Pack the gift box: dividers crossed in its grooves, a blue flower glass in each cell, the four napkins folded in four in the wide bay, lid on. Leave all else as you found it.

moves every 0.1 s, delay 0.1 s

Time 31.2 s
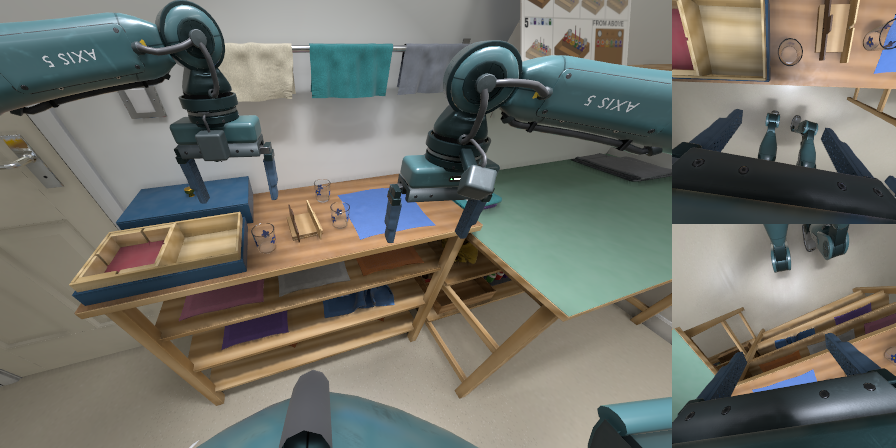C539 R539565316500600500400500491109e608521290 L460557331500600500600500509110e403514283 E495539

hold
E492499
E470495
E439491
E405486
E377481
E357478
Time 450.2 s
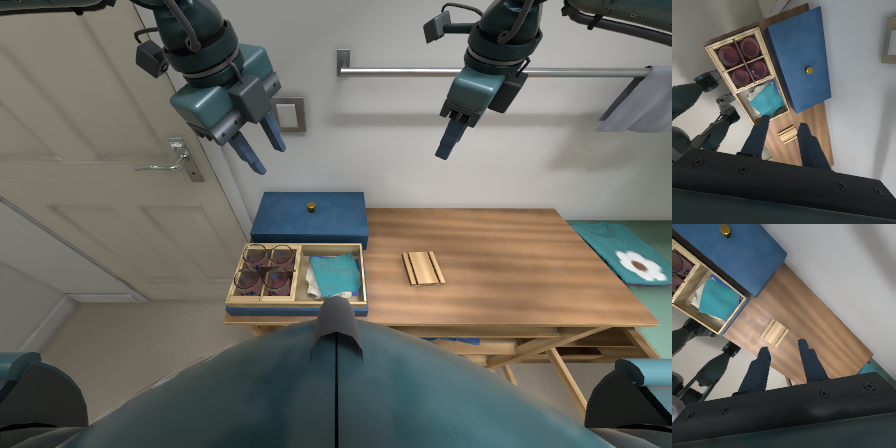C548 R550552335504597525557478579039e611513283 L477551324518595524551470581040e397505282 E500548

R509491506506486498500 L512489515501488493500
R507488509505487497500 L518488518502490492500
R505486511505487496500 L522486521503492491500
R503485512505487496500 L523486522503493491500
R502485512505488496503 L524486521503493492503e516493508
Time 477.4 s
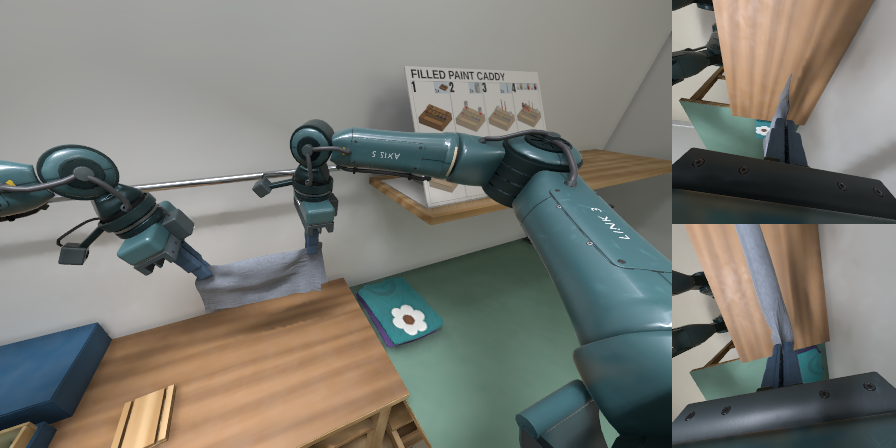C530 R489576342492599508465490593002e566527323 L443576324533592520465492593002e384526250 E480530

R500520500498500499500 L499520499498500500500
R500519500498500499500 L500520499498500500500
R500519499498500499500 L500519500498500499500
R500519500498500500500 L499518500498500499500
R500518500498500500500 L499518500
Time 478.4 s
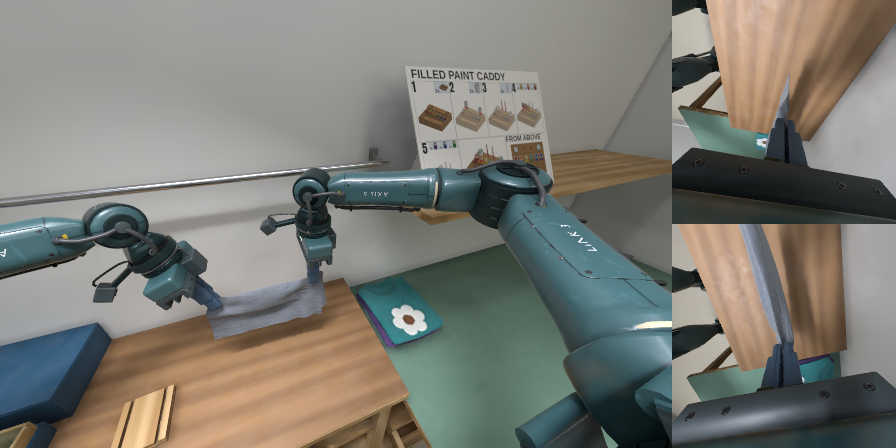C530 R488595342494600501465497594002e565536325 L443596324535593514465499594002e383536253 E480530

R500512499499500499500 L500512499499500500500
R501508500 L500508500
hold
L500500500
hold
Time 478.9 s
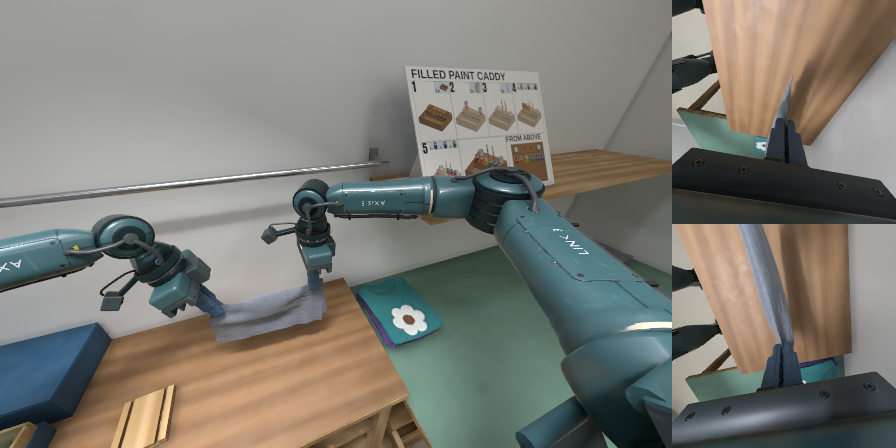C530 R488600342495600500465498594002e564539326 L443600324535593513465500594002e383538254 E480530

hold
hold
E506507
E525529
E549559
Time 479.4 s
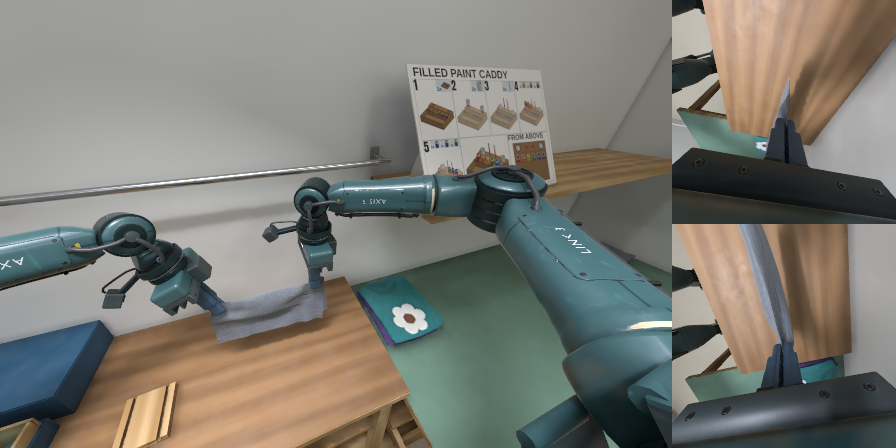C531 R490599342495600500466498594002e565539325 L444600325535593513466500594002e384538255 E481531

E568582
E571585
E554565
hold
hold
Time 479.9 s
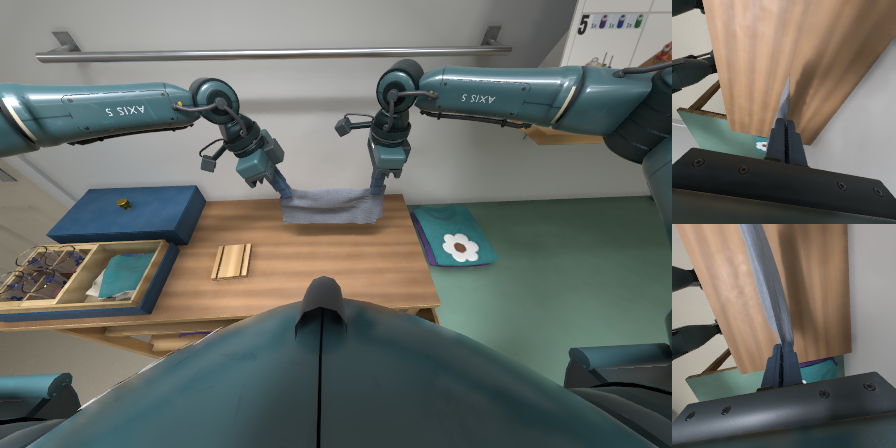C552 R527590343495600502497498600002e593530303 L477591340537593501497500600002e399529293 E498552

hold
hold
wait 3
R500502500 L500503500
R500509500e500507500 L500509500e501506500
R500518500e500516500 L500518500e501514500
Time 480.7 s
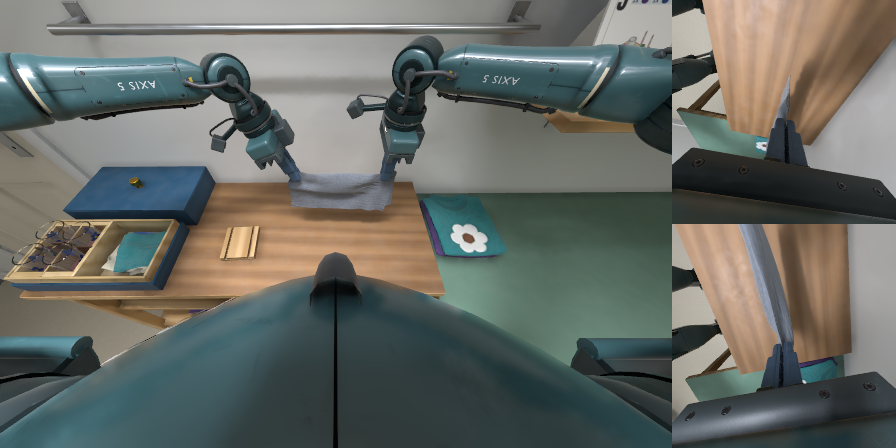C554 R530590343495600502500498600002e595529301 L481590341537593500499500600002e401528296 E500554

R500524500e500522500 L500524500e500521500
R499526500e500523500 L500526500e500523500
R500525500e500523500 L500525500e500524500
R500522500e500523500 L500522500e500523500
R500519500e501521500 L500520500e500521500
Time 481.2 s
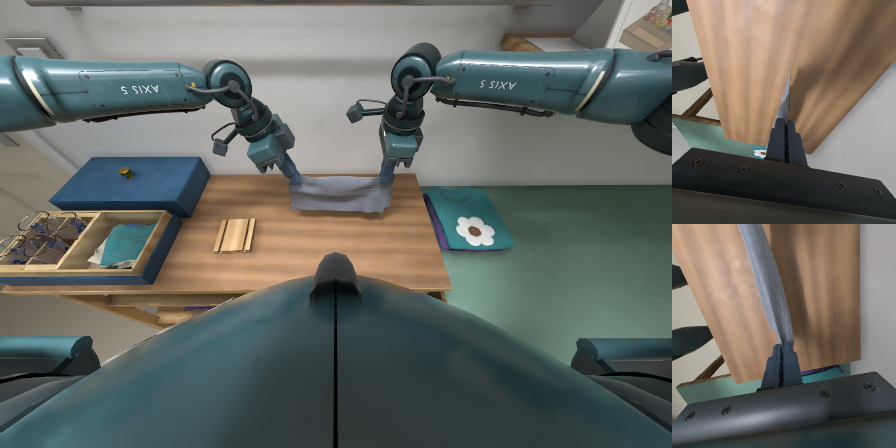C554 R530592343495600502499498600002e595529301 L481592341537593500499500600002e401528296 E500554

R500515500e500517500 L500514500e500517500
Re500510499 L500507500e500510499
hold
hold
hold
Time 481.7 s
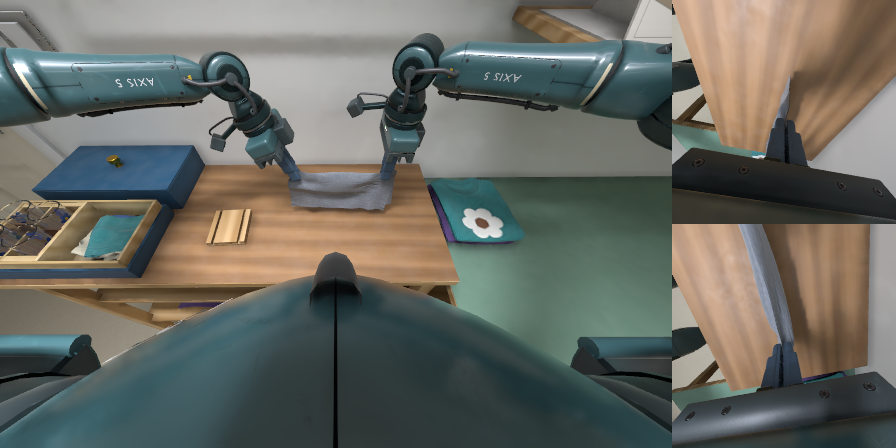C554 R530589343495600502500498600002e595528301 L480589341537593500499500600002e401526296 E500554

hold
hold
R500505498 L499504498
R501509496500500501500 L499508497501500500500
R501511495 L499510496502500500500
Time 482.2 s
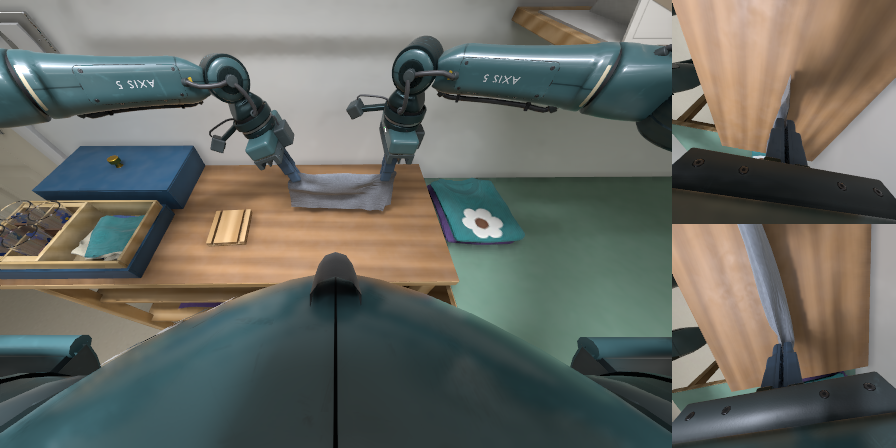C554 R530590342495600502499498600002e595528301 L480590341537593501499500600002e401527296 E500554

R501510495501500500500 L499511495502500500500
R500510494502499500500 L499511494502500500500
R500511492502499500500 L499511493503500500500
R501511490503500500500 L500510491504500500500
R501511489504500500500 L500510489504500500500
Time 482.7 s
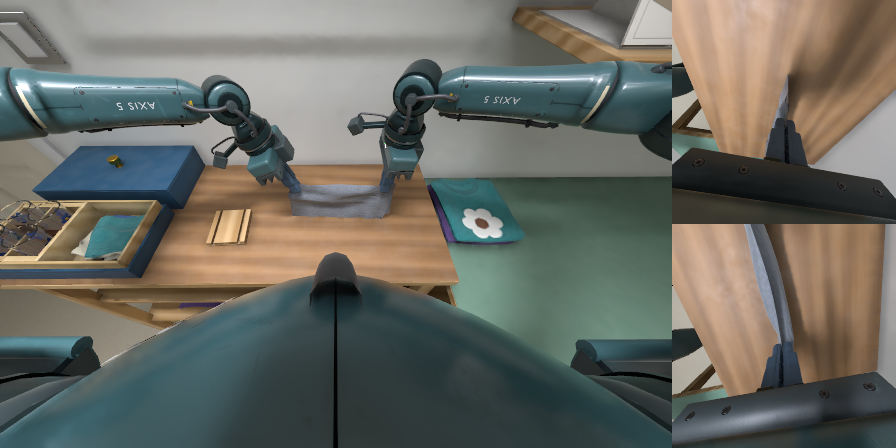C554 R530596339495600504499495600002e597530300 L480596338537593505499495600002e398529294 E500554

R501510488504500500500 L500510488504500500500
R500510488504500500500 L500510488504500500500
R500510488504500500500 L500510487504500500500
R500511487504500500500 L500510487504500500500
R501511486504500500500 L500511487504500500500
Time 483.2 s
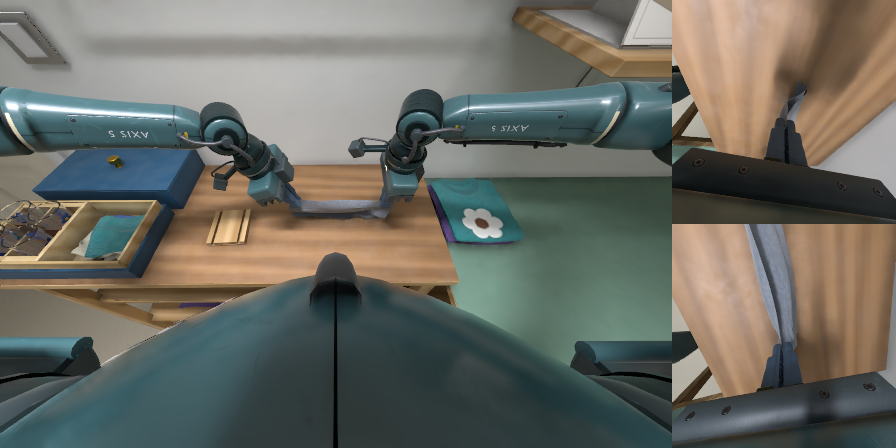C554 R530601332494599513499487599002e601532298 L480602331538592512499487599002e395530292 E500554

R501511486504501500500 L500511487504500500500
R500511486505501500500 L500511486505500500500
R500510487505500500500 L500510486505500500500
R500510487505499500500 L500510486505500500500
R500510487505500500500 L500510487505500500500e497502498
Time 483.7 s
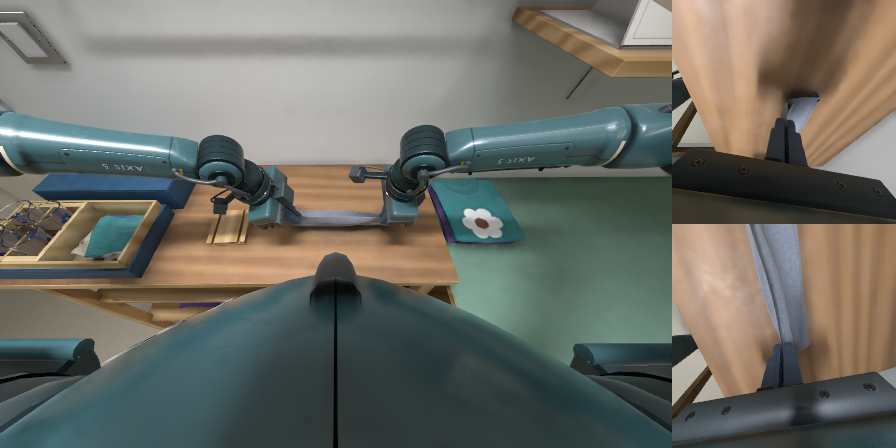C554 R530607325494598521499479598002e604535296 L480607324538590520499478598002e393532290 E500554

R500510487505500500500 L500510487505500500500e497505498
R500510487505500500500 L500510487505500501500e496508498
R500509487505500500500 L500510488505500501500e496510498
R500508488505500500500 L500509489505500500500e497510498
R501508488504500500500 L500508489504500500500
